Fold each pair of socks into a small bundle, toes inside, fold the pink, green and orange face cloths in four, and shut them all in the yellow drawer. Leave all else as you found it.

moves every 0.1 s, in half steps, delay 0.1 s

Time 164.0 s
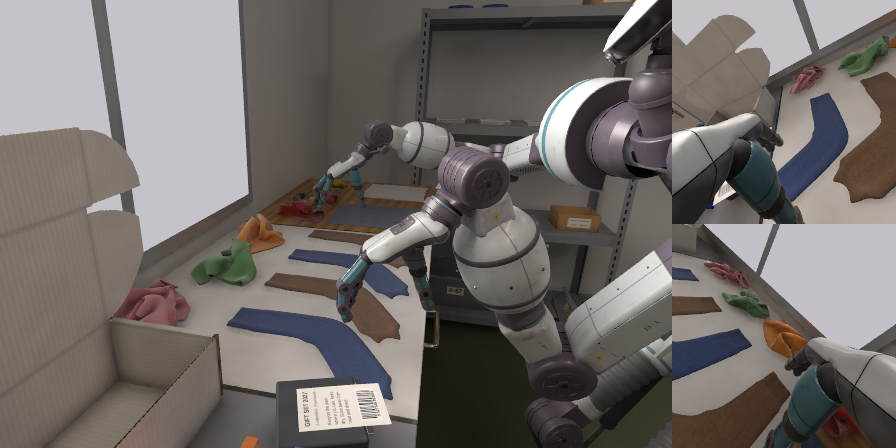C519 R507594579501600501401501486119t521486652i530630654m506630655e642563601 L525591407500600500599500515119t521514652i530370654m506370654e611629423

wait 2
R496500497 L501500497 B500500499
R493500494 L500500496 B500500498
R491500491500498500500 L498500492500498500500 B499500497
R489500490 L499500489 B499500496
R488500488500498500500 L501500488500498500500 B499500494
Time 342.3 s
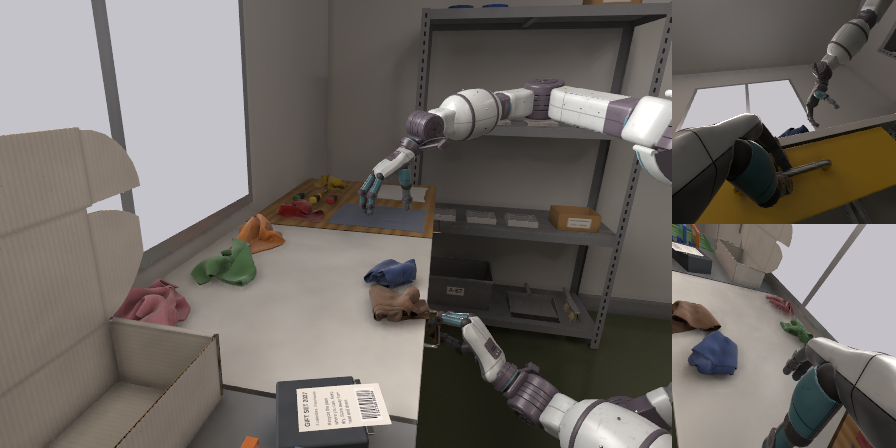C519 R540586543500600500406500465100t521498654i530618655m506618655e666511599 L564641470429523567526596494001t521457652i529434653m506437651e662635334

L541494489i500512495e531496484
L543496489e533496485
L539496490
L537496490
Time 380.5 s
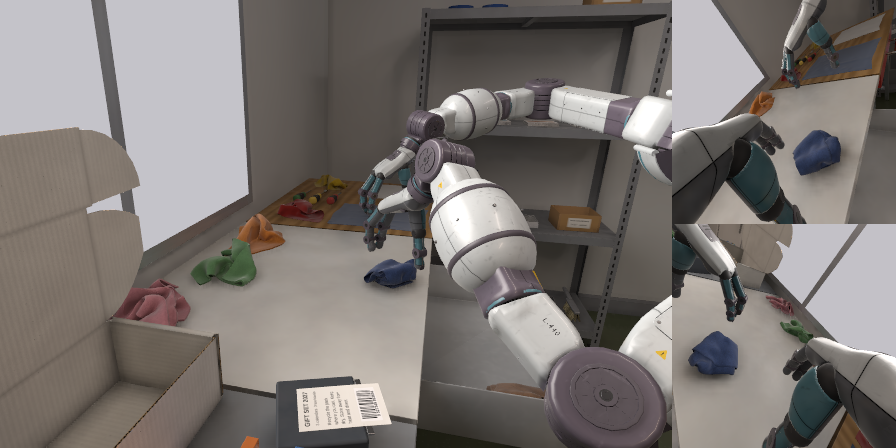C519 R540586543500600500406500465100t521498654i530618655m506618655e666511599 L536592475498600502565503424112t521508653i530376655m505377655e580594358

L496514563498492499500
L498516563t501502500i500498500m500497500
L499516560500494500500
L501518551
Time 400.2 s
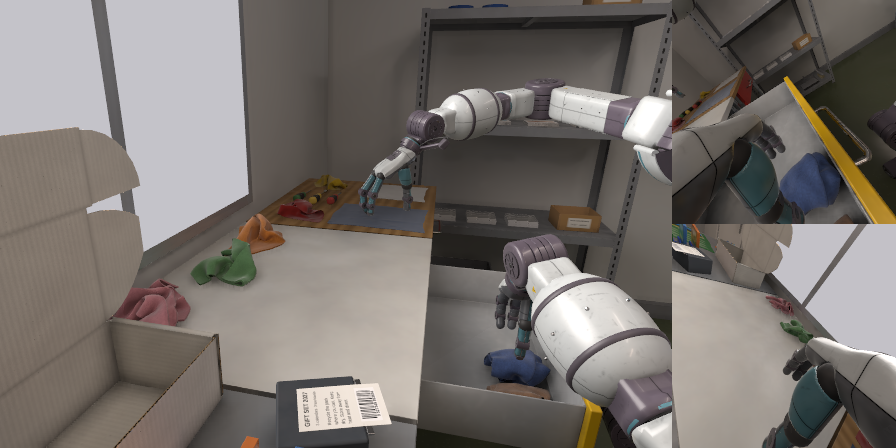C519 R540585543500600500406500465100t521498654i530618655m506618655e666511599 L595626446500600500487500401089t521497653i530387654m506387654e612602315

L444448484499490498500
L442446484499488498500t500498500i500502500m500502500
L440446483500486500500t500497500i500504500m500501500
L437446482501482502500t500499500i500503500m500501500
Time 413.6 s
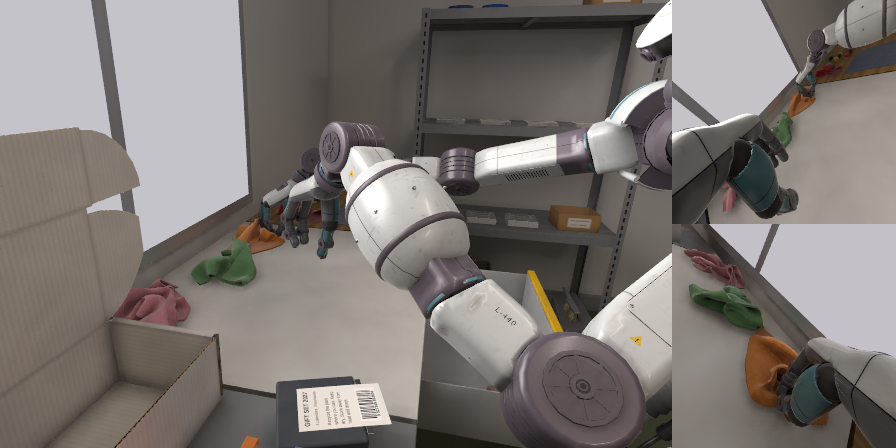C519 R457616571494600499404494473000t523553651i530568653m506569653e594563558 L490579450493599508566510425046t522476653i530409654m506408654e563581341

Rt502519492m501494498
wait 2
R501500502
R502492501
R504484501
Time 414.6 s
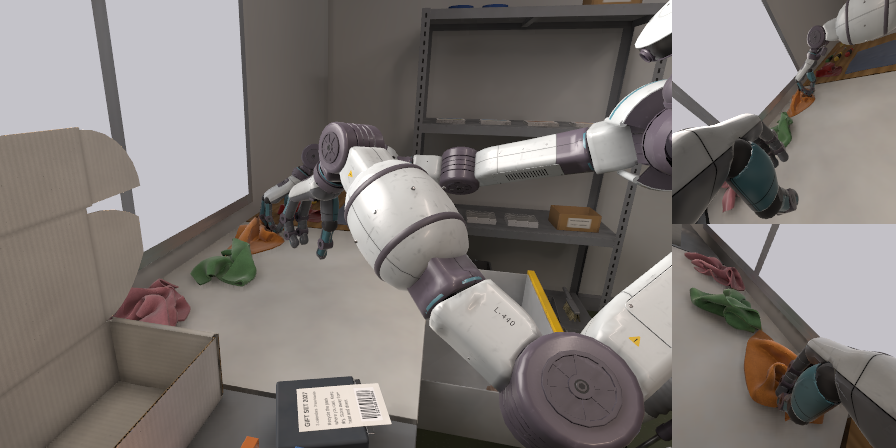C519 R459612571495600499404495473000t522555650i530567653m506568653e596562562 L490579450494599508566510425046t522476653i530409654m506408654e563581341

R519480501
R521482501
R523484500
R519488501
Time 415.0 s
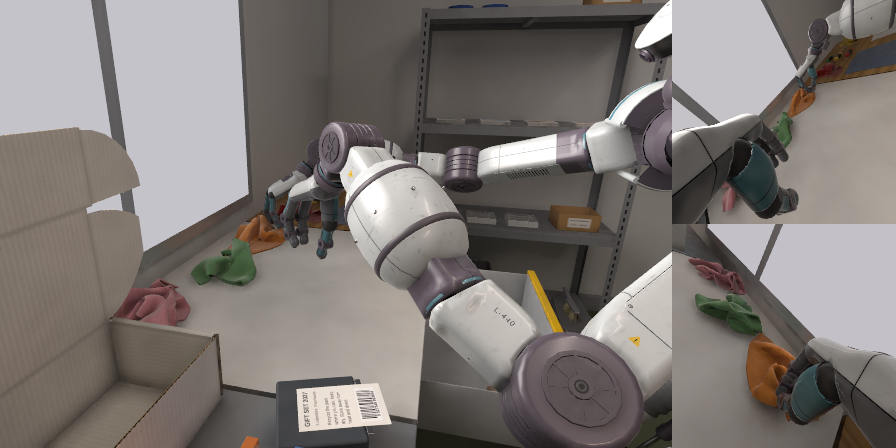C519 R463608571495600499404495473000t522555650i530567653m506568653e601563567 L490579450494599508566510425046t522476653i530409654m506408654e563581341

R515492500
R508496500
hold
hold
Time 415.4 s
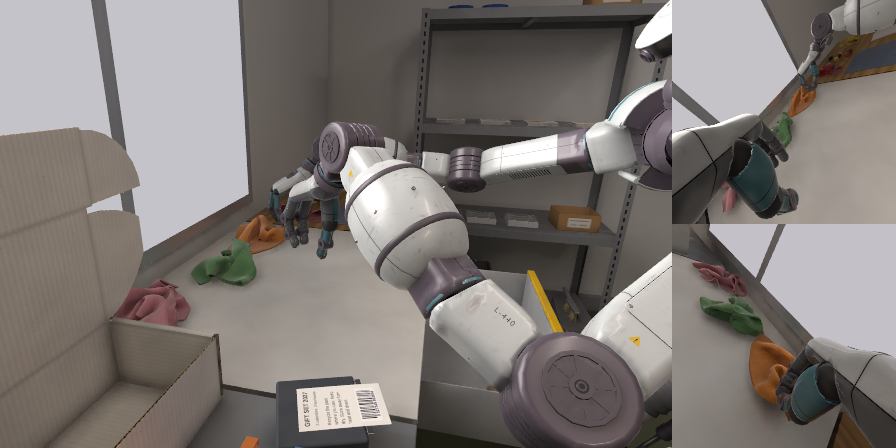C519 R465606571495600499404494473000t522555650i530567653m506568653e603563569 L490579450494599508566510425046t522476653i530409654m506408654e563581341

hold
hold
R514500496
R528498495
R545498492499502502500
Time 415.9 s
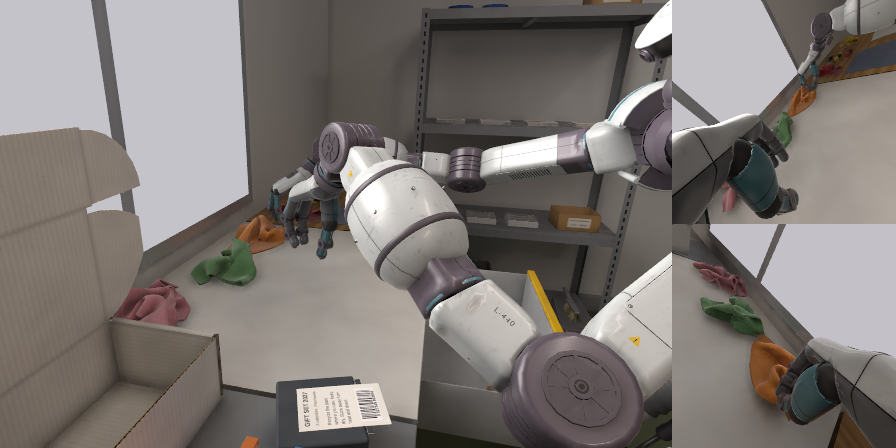C519 R467606570495600499404495473000t522555650i530567653m506568653e606565571 L489579450494599508566510425046t522476653i530409654m506408654e563581341

R553494490
R560496484497504503500
R557496482497504503500
R559498482499504502500e562514539
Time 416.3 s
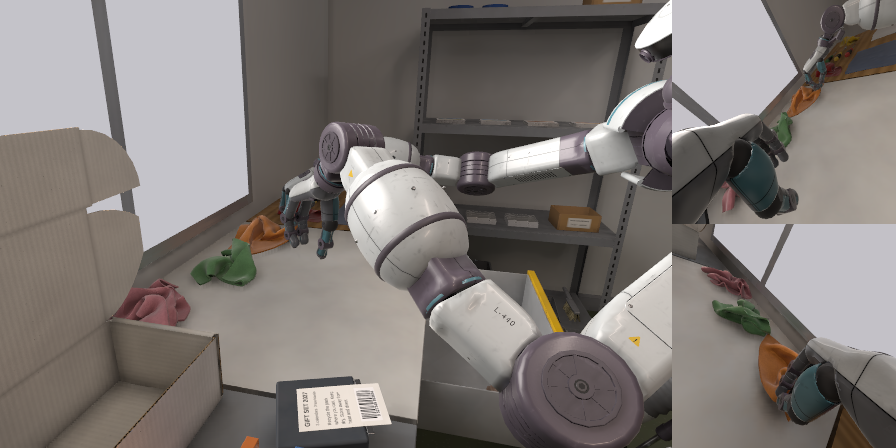C519 R477605568492600499403492475000t522555650i530567653m506568653e618569579 L490579450494599508566510425046t522476653i530409654m506408654e563581341

R557498482499502502500e560506538
R557498483498502501500
R555500481498504501500
R555498481498504501500
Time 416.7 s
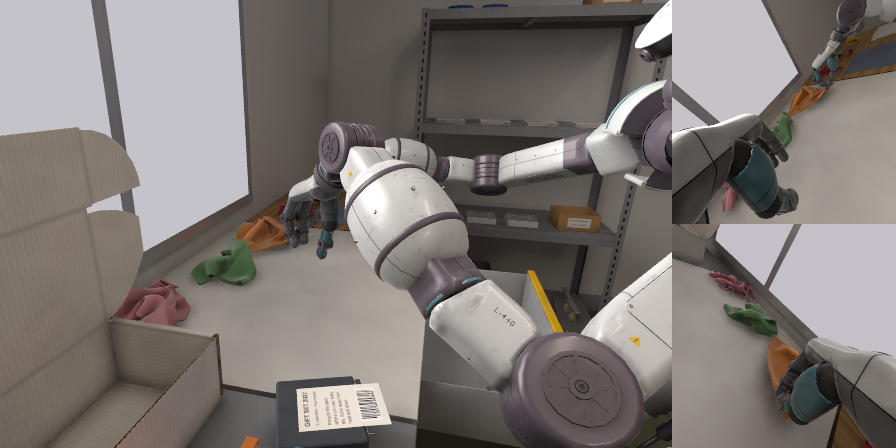C519 R490604564490600499403490478000t522555650i530567653m506568653e630571586 L490579450494599508566510425046t522476653i530409654m506408654e563581341

R553500482498504501500
R553500482498504499500
R553500480498504499500
R551500476499504498500
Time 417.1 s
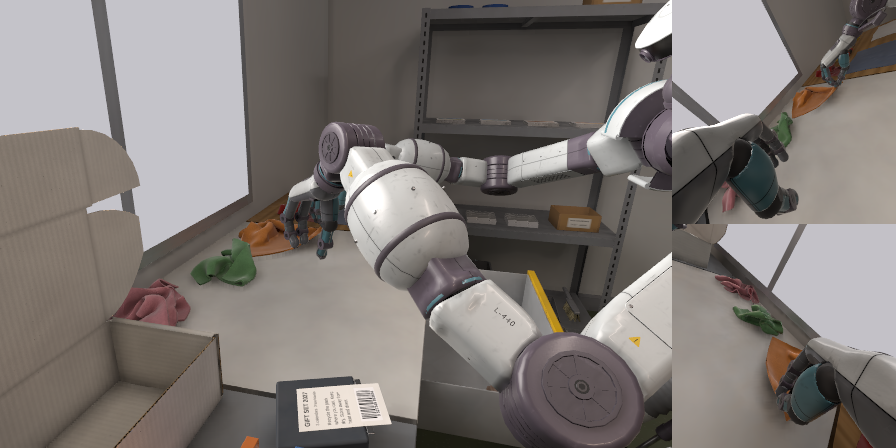C519 R499604560490599498402490481000t522555650i530567653m506568653e639572590 L490579450494599508566510425046t522476653i530409654m506408654e563581341

R550500472500506500500
R549502468500506500500
R549502466498506499500e536492517
R549500466499506498500e533494514
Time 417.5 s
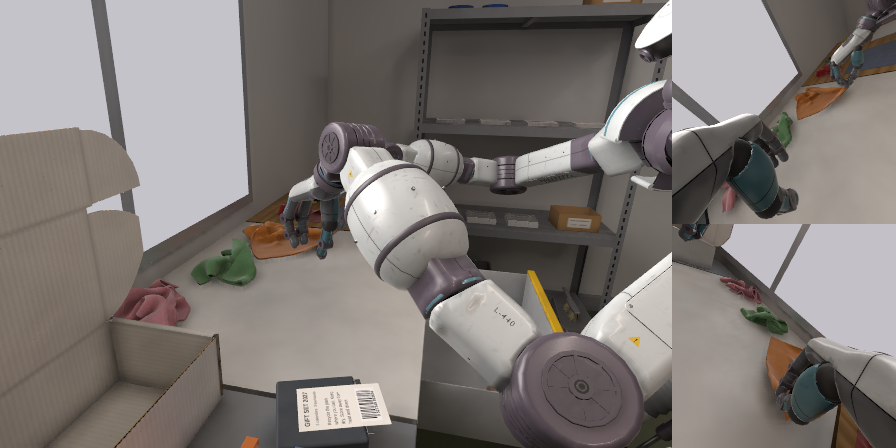C519 R509604554489599499402489485000t522555650i530567653m506568653e648572594 L490579450494599508566510425046t522476653i530409654m506408654e563581341

R546498465499506498500e528496511
R545500461500506500500
R545502459500506500500
R544502457499508498500
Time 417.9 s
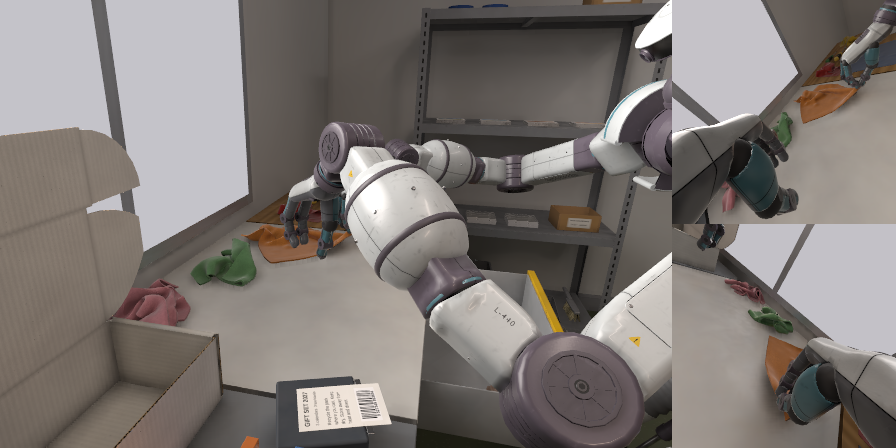C519 R518604547489599499401489489000t522555650i530567653m506568653e653572596 L490579450494599508566510425046t522476653i530409654m506408654e563581341

R543500459499508498500
R534500466499506498500
R524500475
R513502486
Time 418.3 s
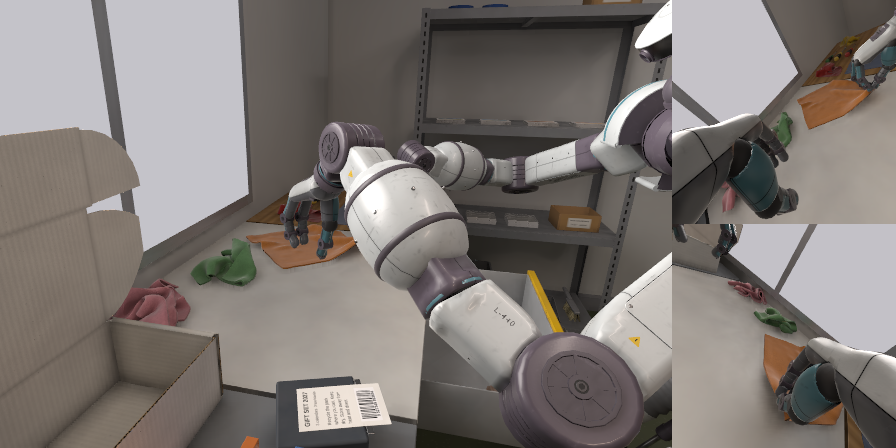C519 R526604539490599500401490494000t522555650i530567653m506568653e656573596 L490579450494599508566510425046t522476653i530409654m506408654e563581341

hold
R500500500
hold
hold
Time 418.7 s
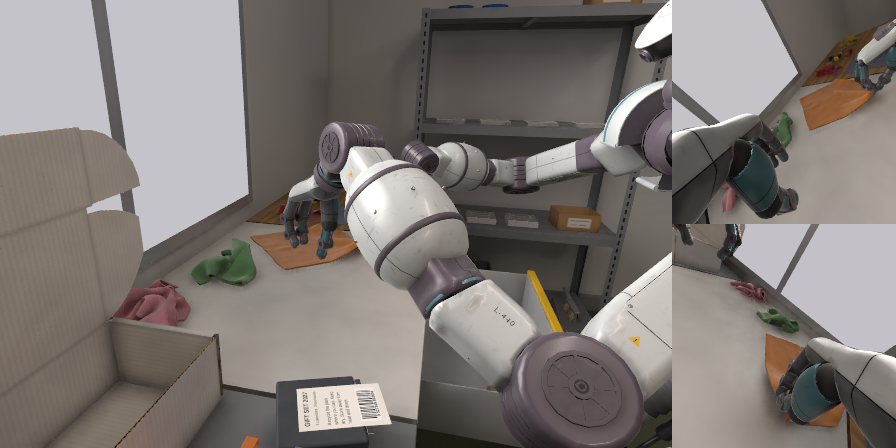C519 R527604538490600500401490494000t522555650i530567653m506568653e656573596 L490579450494599508566510425046t522476653i530409654m506408654e563581341

R500498500500502500500 L494504522500504500500t500499500
L488510549500506500500t500497500i500501500
L481516577498510499500t500491499i500505500m500502500
L477522591498512499500t500498500i500502500
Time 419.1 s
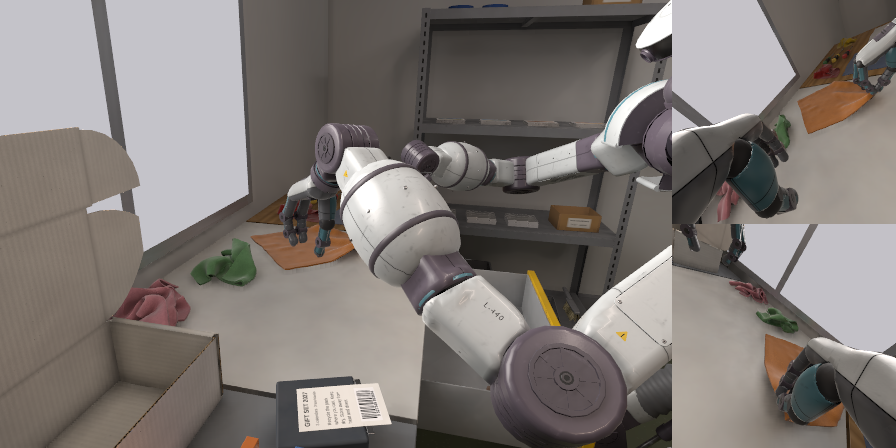C519 R527604538490600500401490495000t522555650i530567653m506568653e656573596 L488581458494600508563509423042t522472653i530410654m506409654e560581348

L475522598498514499500t500499500m500501500
L478524595498514501500t500494499i500504499m500502500
L478522589498512501500t500499500i500503500
L479524584500510500500t500499500i500503500m500504500
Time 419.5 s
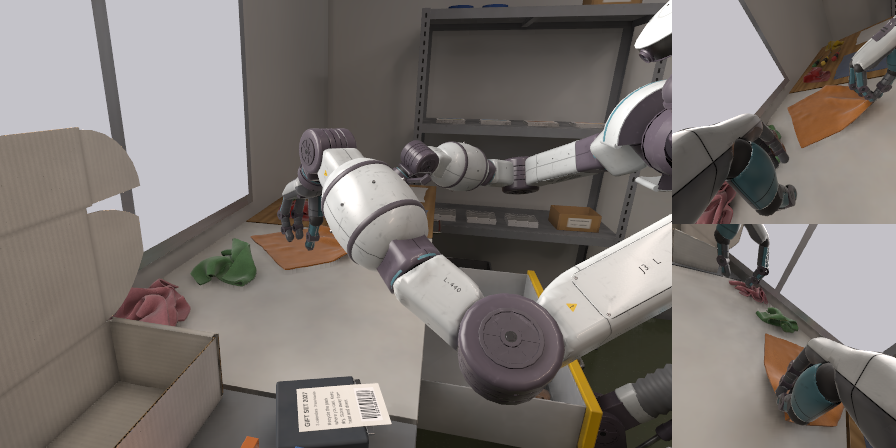C519 R527604538490600500401490495000t522555650i530567653m506568653e656573596 L482586479497600506555507417034t522468653i530414654m506412654e554580366

L478526580500510500500i500502501m500504501
L481526576501510502500t500498500i500501500m500501500
L481526569501510502500t501489498i500507499m500502499
L482526565501508502500t500499501i500502500m500503500
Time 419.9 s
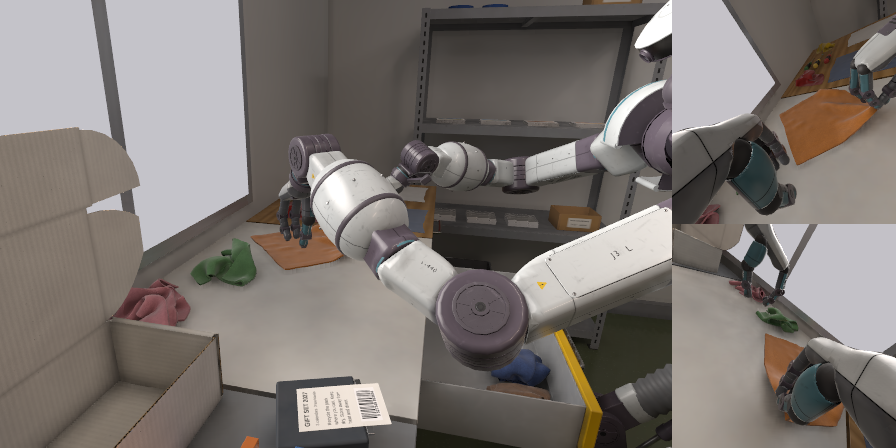C519 R527604539490600500401490495000t522555650i530567653m506568653e656573596 L478591494497600506549506413025t522463652i530419654m506415654e552579380

L485528558498506501500t499502500i500499500m500500501
L486528556498506501500t500497500i500503500m500502500
L487528551500506500500t500501500i500501500m500501500
L488530547501506502500t500500501i501500500
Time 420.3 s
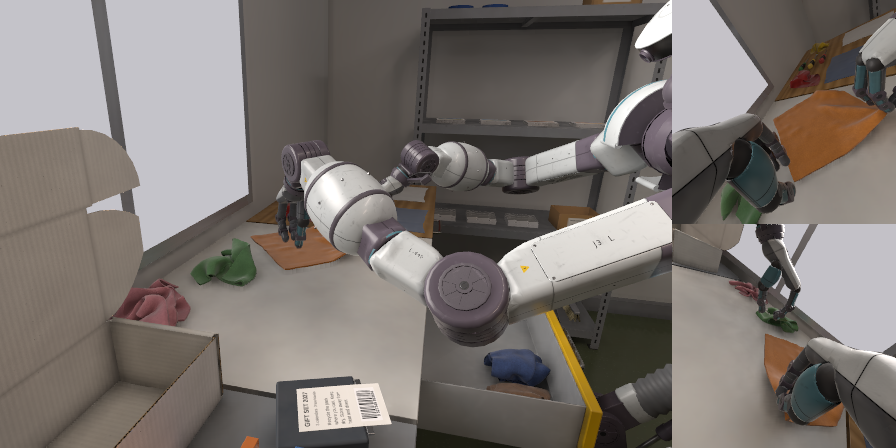C519 R527604539490600500401490495000t522555650i530567653m506568653e656573596 L476596504498600505545505411024t522463652i530420654m506417654e551577391

L489530542501504502500t500495499i500503499m500504499e499494535
L488530540501504502500t499500500i500500501m500502500
R500500500 L489530536500504500500t500497499i500502500
L492532531t500503501i500499501
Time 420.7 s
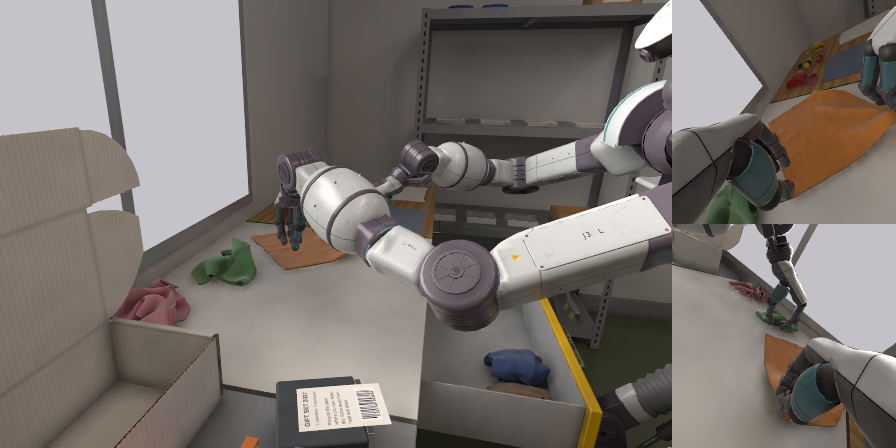C519 R527604538490600500401490495000t522555650i530567653m506568653e656573596 L474603512498600505542505409022t521462652i530420655m506419654e551576399

L494526522t500502501m500501500
L495518514i500499500
L497510505
hold
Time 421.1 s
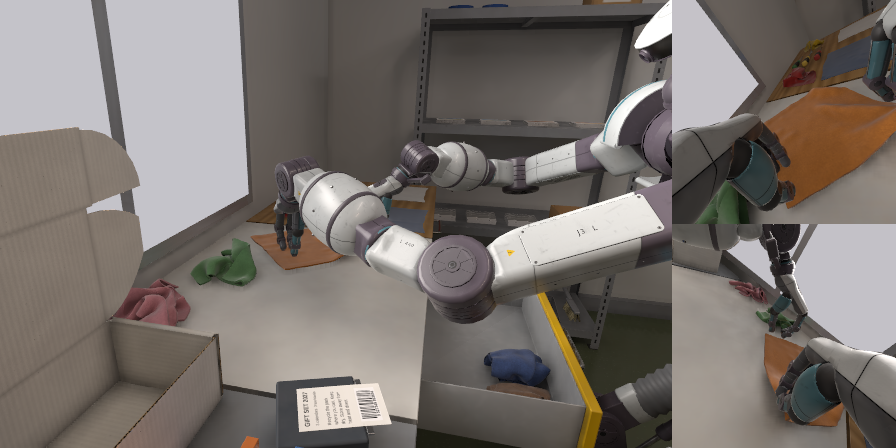C519 R527604539490600500401490495000t522555650i530567653m506568653e656573596 L473607515498600504542505409024t521464653i530420655m506420654e552576403

hold
hold
L500506500500502500500
L500514500
L500524500
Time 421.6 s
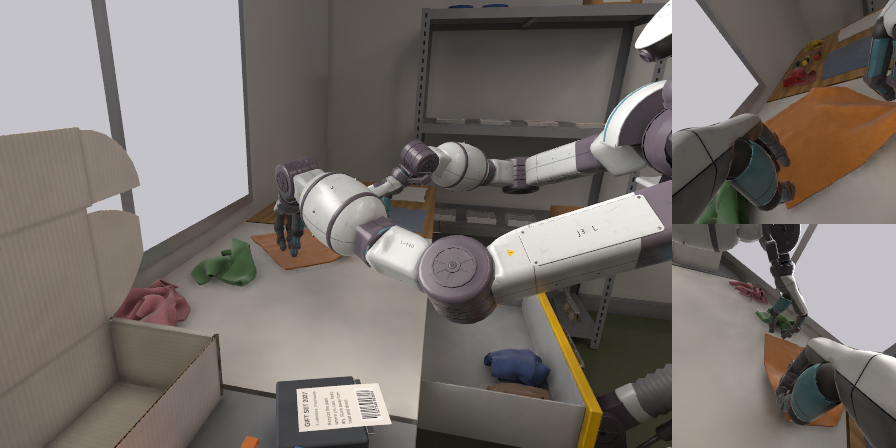C519 R527604539490600500401490495000t522555650i530567653m506568653e656573596 L473607515498600505541505409024t521464653i530420654m506420654e552577403

L500528500
L500530500
L500528500
L500524500
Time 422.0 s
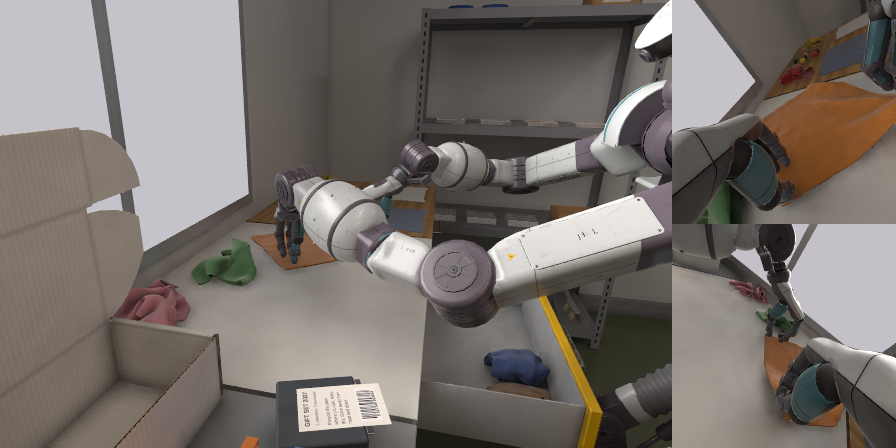C519 R527604539490600500401490495000t522555650i530567653m506568653e656573596 L473613515498600504541505409024t521464653i530420654m506420654e553579403

L500518500
hold
hold
hold
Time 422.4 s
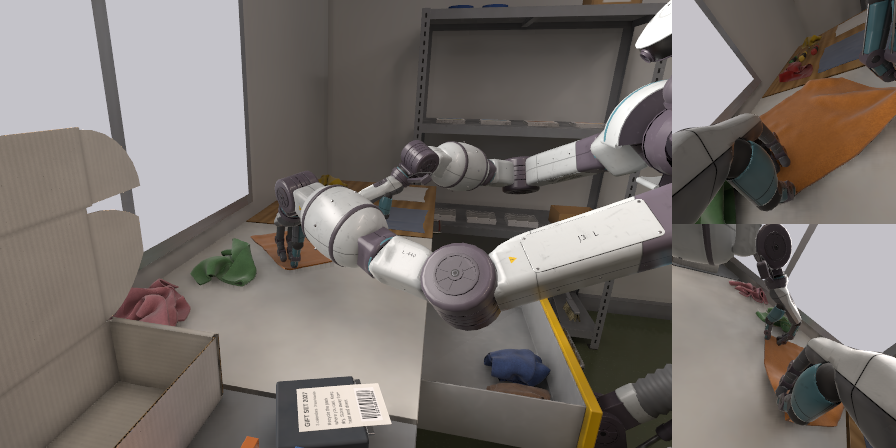C519 R527604538490600500401490495000t522555650i530567653m506568653e656573596 L473615515498600504541505409024t521464653i530420654m506420654e554580403

L499508502t500498500i500501500m500501500
L499508504t501496499i500502500
L497508505t501486497i500508498m500504499
L497506505t503477493i500514496m500507498
L497506505t503476492i499515495m500508497
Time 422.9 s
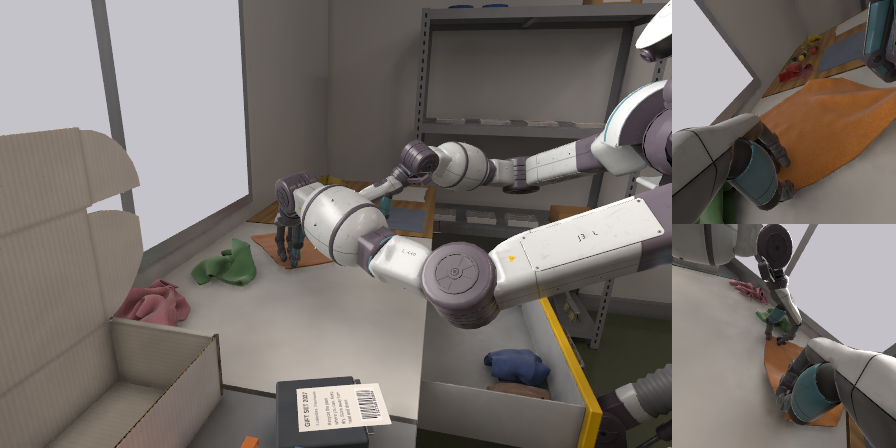C519 R527604538490600500401490495000t522555650i530567653m506568653e656573596 L472615516498600504541505409011t522456652i530425653m506423654e554579405

L497504505i499511496m500506498
L497502503t501486495m500504499
L497502503t502486494i500511496
L497502505t502485494i500512496m500503499
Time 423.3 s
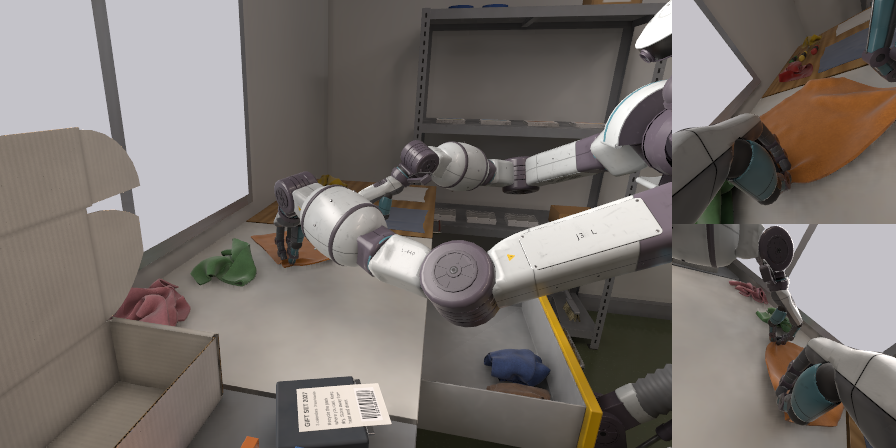C519 R527604538490600500401490495000t522555650i530567653m506568653e656573596 L472616517498600505541505409000t522448650i529428652m506429652e554579406

L497502505t502485494m500503499
Li500513496
Lt502484494m500503500
Li500513496
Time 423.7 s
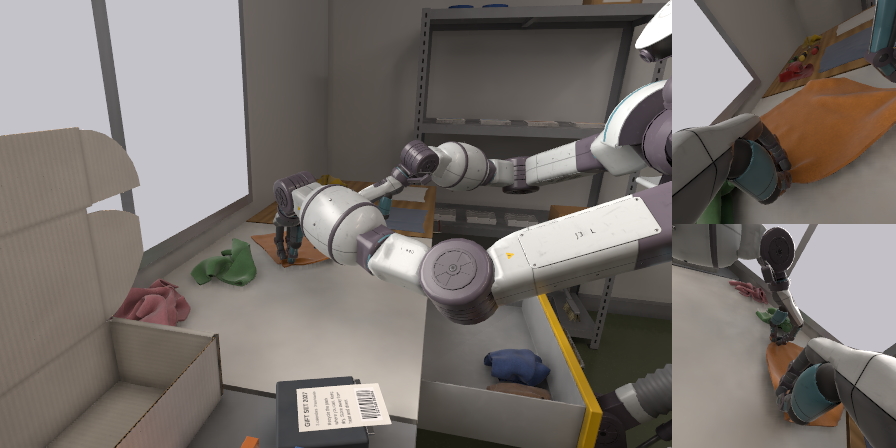C519 R527604538490600500401490495000t522555650i530567653m506568653e656573596 L472616517498600505541505409000t523448650i530429653m506431652e554579406

Lt502483493i500514495m501504499
Lt502482493
Li499514495m500504499
hold
Li499515494m500505498
Lt502481492
R500498500 L500496500
R499494498 L502486499500498500500
R501486498 L505468497
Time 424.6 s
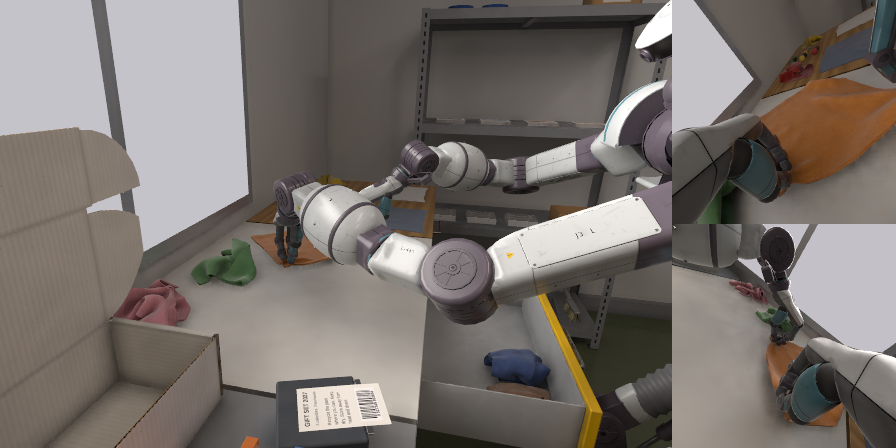C519 R527604538490600500401490495000t522555650i530567653m506568653e656573596 L472615517498600505542505409000t522448651i530429654m506432653e553579406

R503478495 L511452493500496500500
R503470495 L514440490500496500500
R505468495 L515442488500494500500
R505466495 L517442485500494500500e489484474
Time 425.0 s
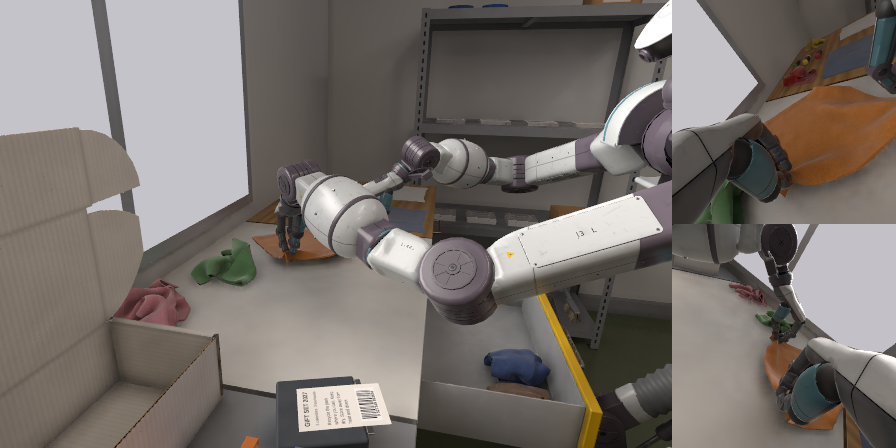C519 R527599538490600500401490495000t522555650i530567653m506568653e655571596 L474606516498600505544505410000t522448651i530429654m506432652e552577402

R505462495 L520442482500492500500
R504458493 L522438475498492501500
R506454490e486480504 L526438466498490499500
R508450490501500498500 L528436457499486498500
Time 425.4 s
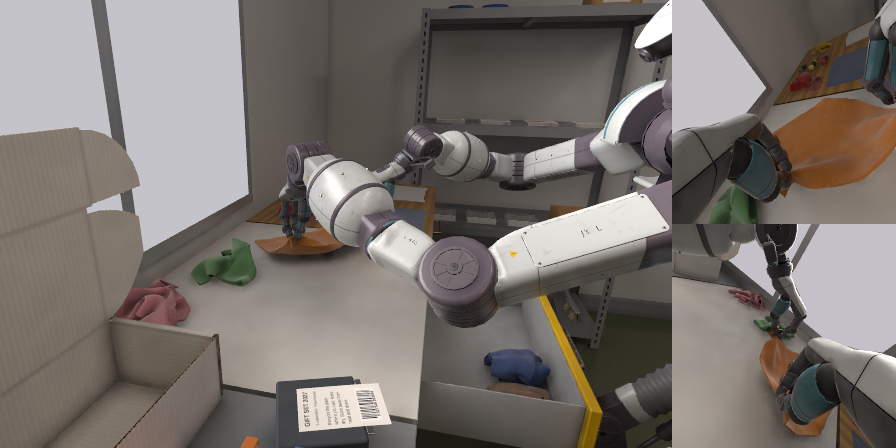C519 R528591536490599500401490495000t522555650i530567653m506568653e653568597 L478594512497600504549505413000t522448651i530429654m506432652e550575396

R508444490501500496500 L533438452499484498500
R507444488 L535438447499484498500
R508442490499502496500 L537436445498482499500
R508440490501502496500 L539436444497482497500
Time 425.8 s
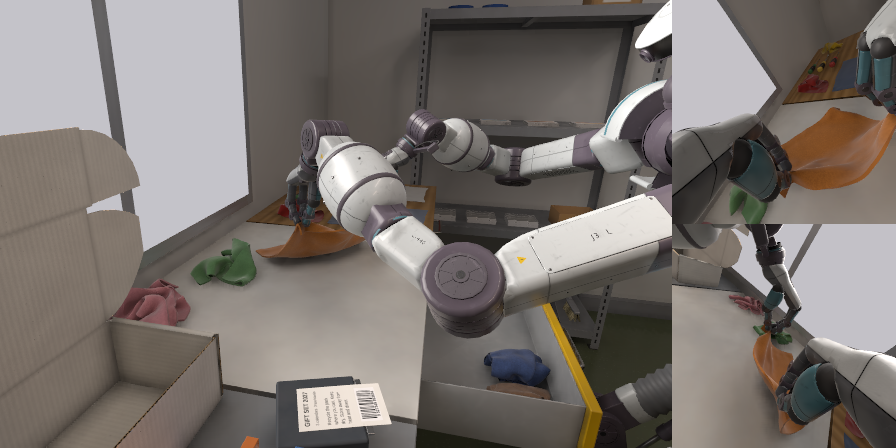C519 R530580534492600500400492495000t522555650i530567653m506568653e649565597 L484581502497600504558505419000t522448651i530430653m506432652e550574386

R508438490501502496500 L542438447497480497500
R508440490501502496500 L542440449497480497500
R508444490 L543440453498480499500
R506446490501502496500 L545440459498480499500
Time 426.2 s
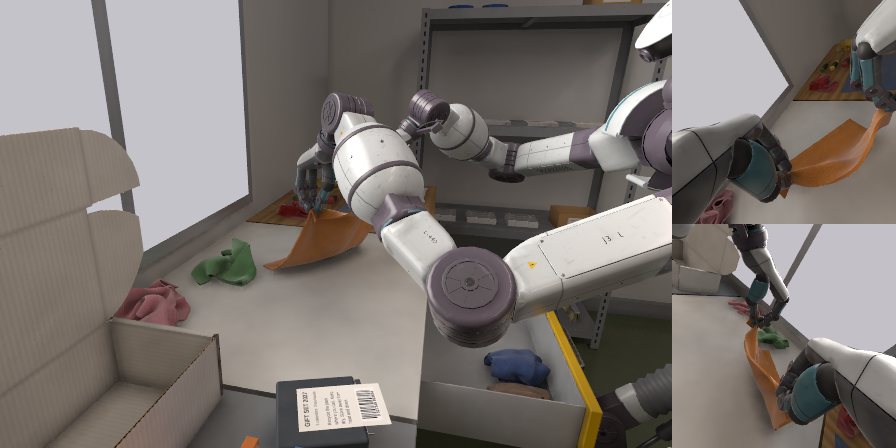C519 R531568532494600500400494497000t522555650i530566653m506568653e644561596 L493569491497600503569504428000t522448651i530430653m506432653e549572379

R506444490501502496500e473472499 L545442461497480497500
R506444490499504496500 L548442462497480497500e491474482
R506444490499504496500 L550442462497478497500
R506444490501504496500 L552442463497478497500
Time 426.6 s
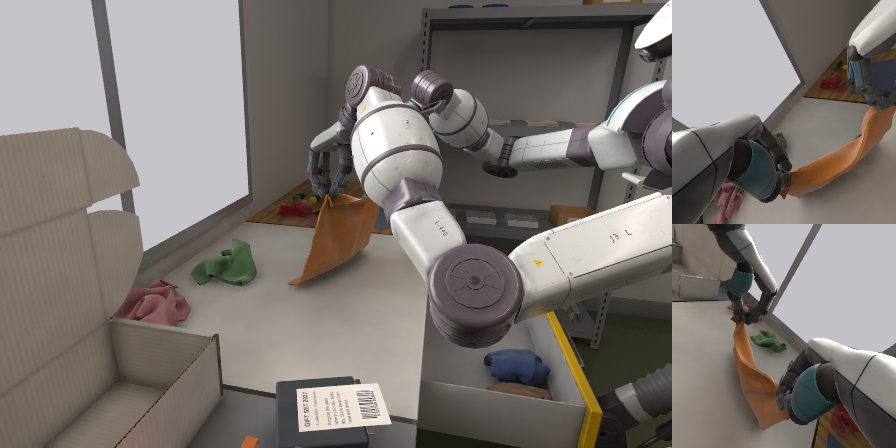C519 R532557530496600500400496499000t522555650i530566653m506568653e638556596 L502557483498600502578503438000t522448651i530430653m506432653e548568375

R504444491501504498500 L553444465499476496500e487452481
R504444491501506498500 L555446467497476497500e482428463
R504444491501506496500 L557444466498476499500e481408453
R506450490501506496500 L554450469498478499500e485410459
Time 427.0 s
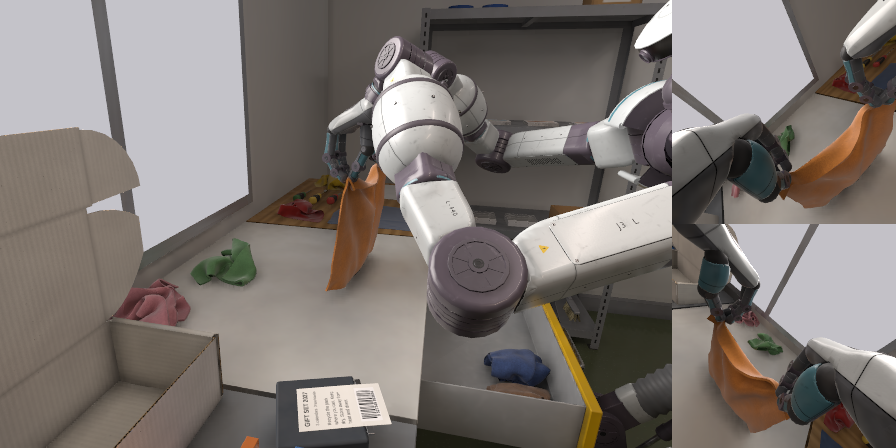C519 R533546528498600500400498502000t522555650i530566653m506568653e631550594 L513546476499600501588501452000t521448651i530430653m506432653e545556369

R503462495 L541462476499482496500e489422468
R501478498 L525478487499488496500e494446477
R500490500 L509490495
hold
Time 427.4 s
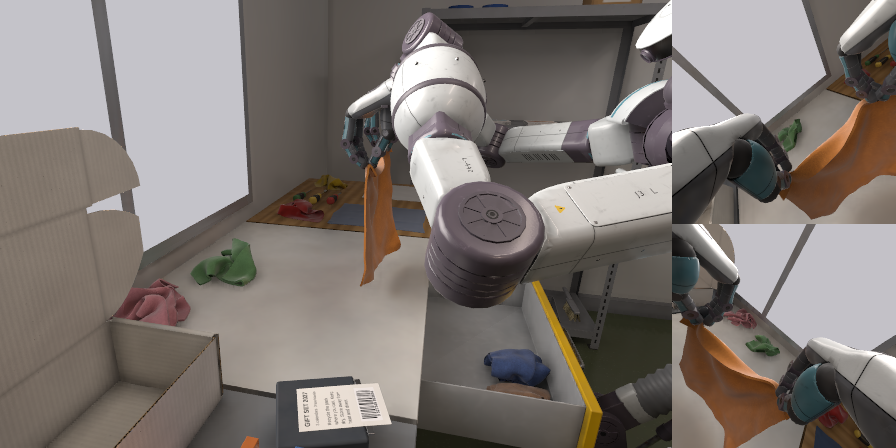C519 R534539527500600500400500504000t522555650i530566653m506568653e628547593 L520539472499600500592501462000t521448651i530430653m506432653e543544363

hold
hold
hold
R500500500
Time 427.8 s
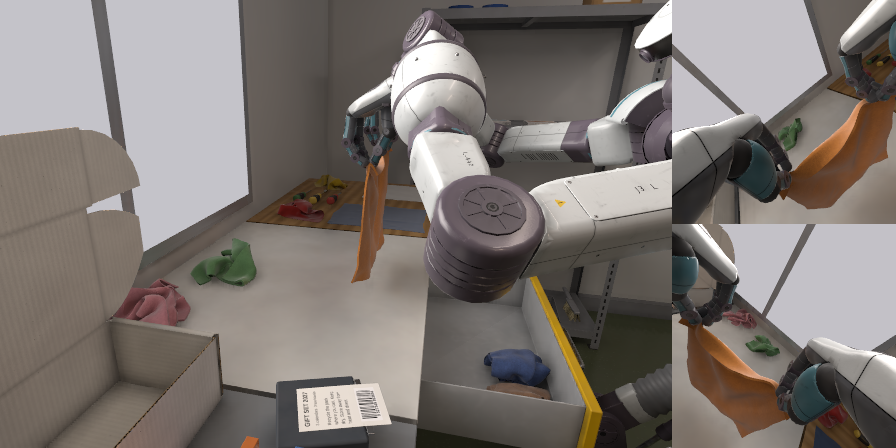C519 R534539527500600500400500504000t522555650i530566653m506568653e628547593 L520539472500600500592500462000t521448651i530430653m506432653e543544364

hold
hold
hold
hold
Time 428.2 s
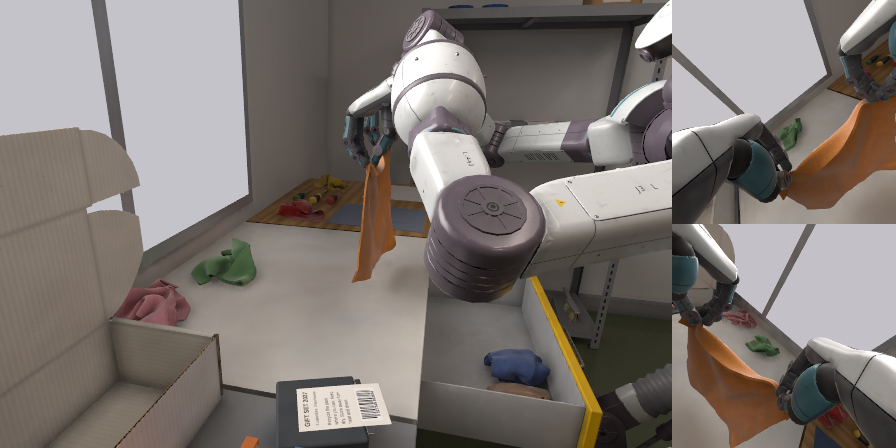C519 R534539527500600500400500504000t522555650i530566653m506568653e628547593 L520539472500600500592500462000t521448651i530430653m506432653e543544364

hold
hold
hold
hold
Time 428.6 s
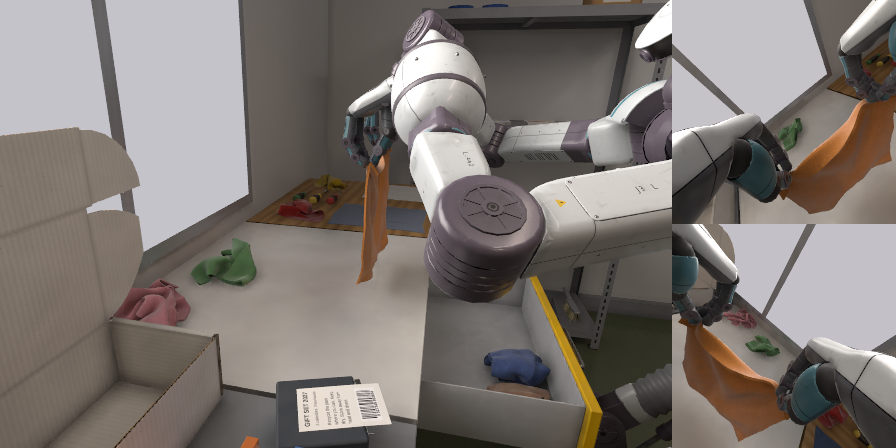C519 R534539527500600500400500504000t522555650i530566653m506568653e628547593 L520539472500600500592500462000t521448651i530430653m506432653e543544364

hold
hold
hold
hold
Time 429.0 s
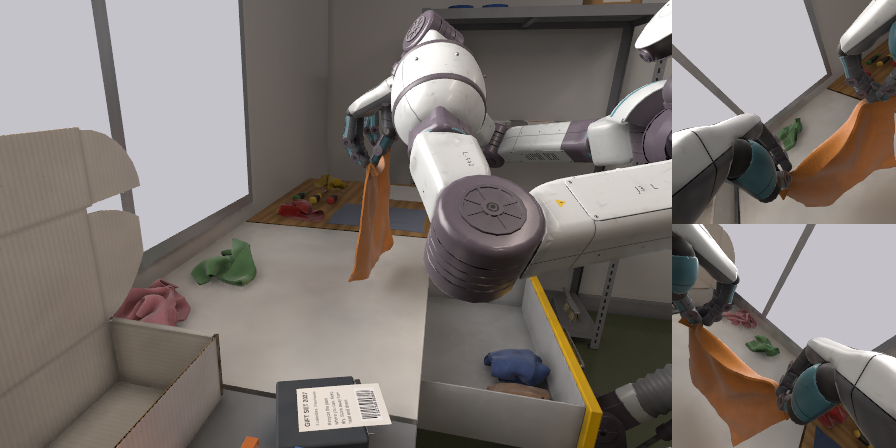C519 R534539527500600500400500504000t522555650i530566653m506568653e628547593 L520539472500600500592500462000t521448651i530430653m506432653e543544364

hold
hold
hold
hold
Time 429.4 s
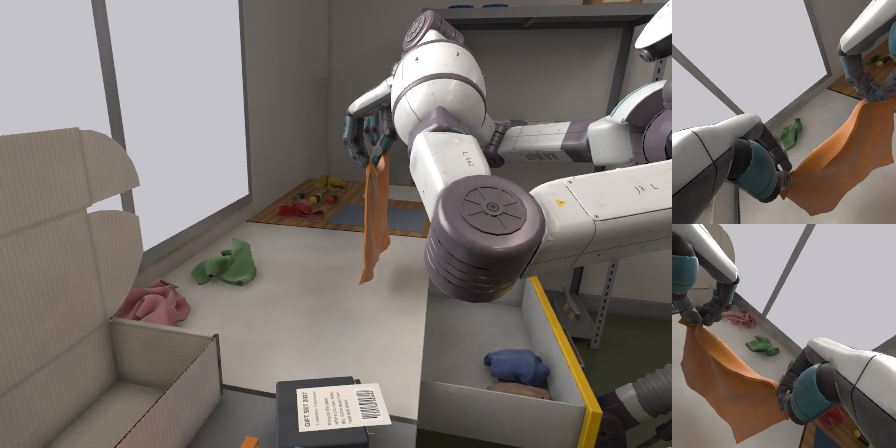C519 R534539527500600500400500504000t522555650i530566653m506568653e628547593 L520539472500600500592500462000t521448651i530430653m506432653e543544364

hold
hold
hold
hold
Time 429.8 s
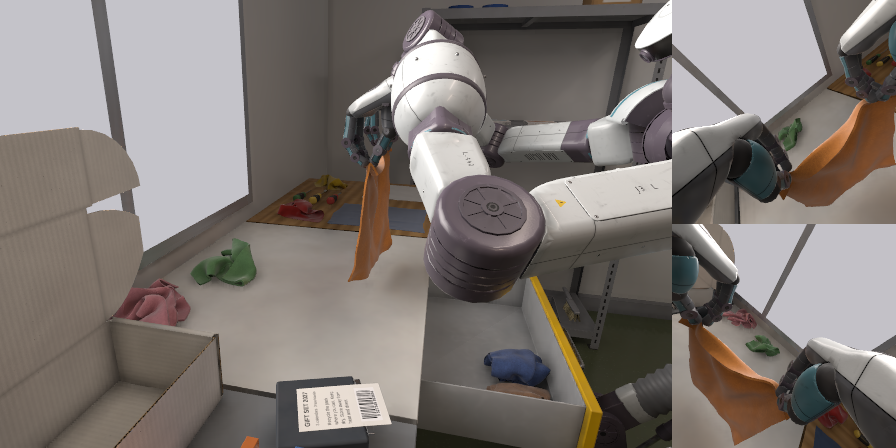C519 R534539527500600500400500504000t522555650i530566653m506568653e628547593 L520539472500600500592500462000t521448651i530430653m506432653e543544364

hold
hold
hold
R498510501 L498512499e502488483
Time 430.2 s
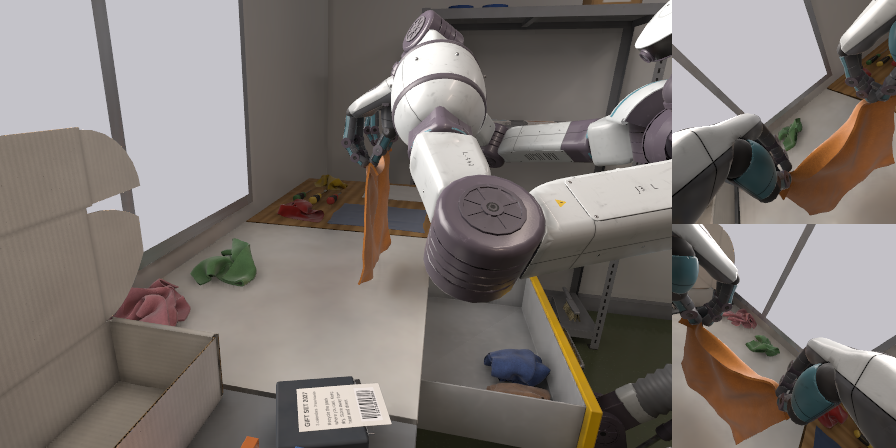C519 R534539527500600500400500504000t522555650i530566653m506568653e628547593 L520539472500600500592500462000t521448651i530430653m506432653e543544364

R494524502 L496526499e503478472
R491538505 L489540499e505478464
R487544506 L486548502e506484467
R483546507 L482550501e506498478
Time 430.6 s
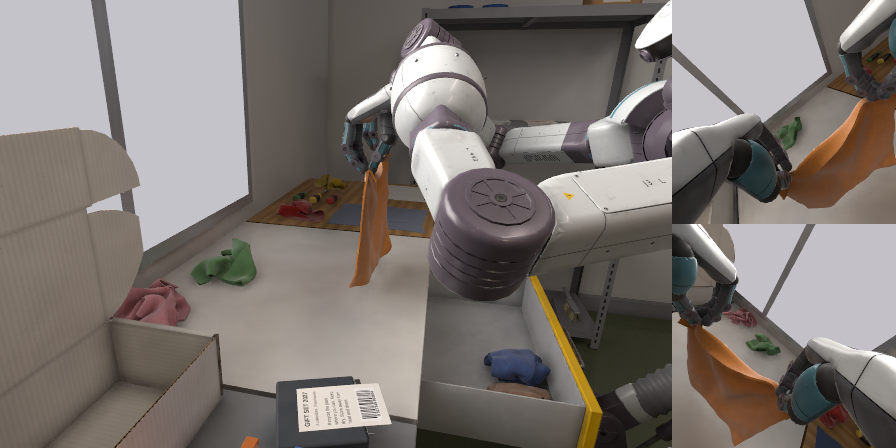C519 R533544527500600500400500504000t522555650i530566653m506568653e630551593 L519545472500600500592500462000t521448651i530430653m506432653e544540358

R479542506 L478546504e506514484
R474542505 L474546505
R469540506 L471542506
R465540507 L465542507
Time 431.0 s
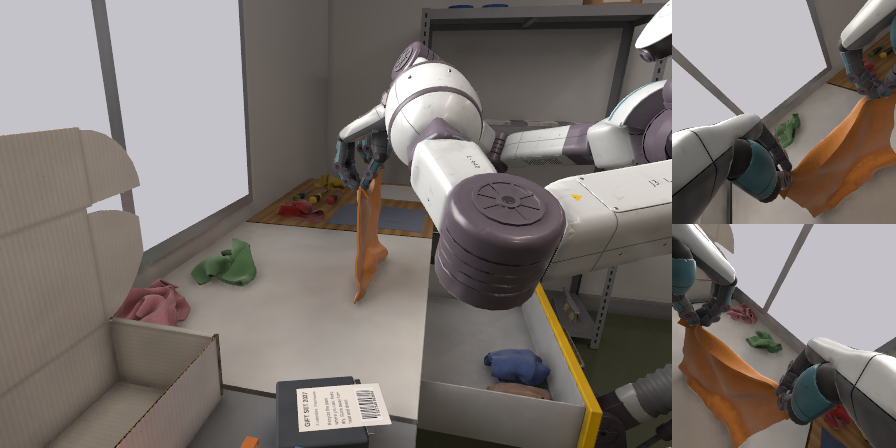C519 R528553529500600501400500504000t522555650i530566653m506568653e630554592 L515554473500600500592500462000t521448651i530430653m506432653e545544356

R461538510 L461540510
R459536511 L458538511
R455534510 L456534512
R449534512499502502500 L451532511
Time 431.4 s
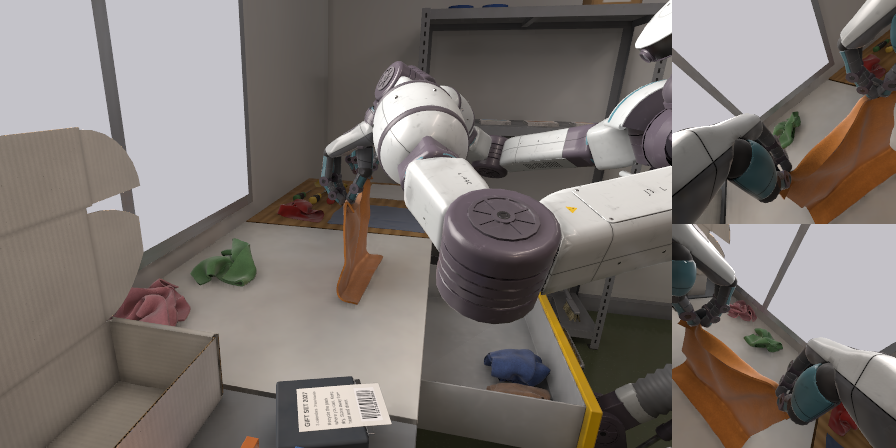C519 R521561531501600501400501504000t522555650i530566653m506568653e628558590 L507562475500600500592500462000t521448651i530430653m506432653e545548358

R447532510 L449530512e499506511
R456526512 L455522510
R469514508 L467514509
R485506504 L485506504
